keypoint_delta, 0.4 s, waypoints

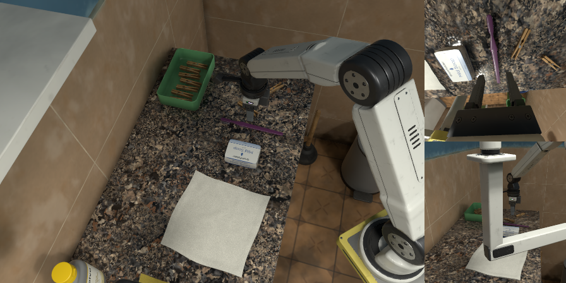R 53 832 575, 0 100 0, 29 0 96, 38. Camera 1834, -6 86 50, 100 7 0

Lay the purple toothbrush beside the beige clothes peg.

R499478500501501500502501500
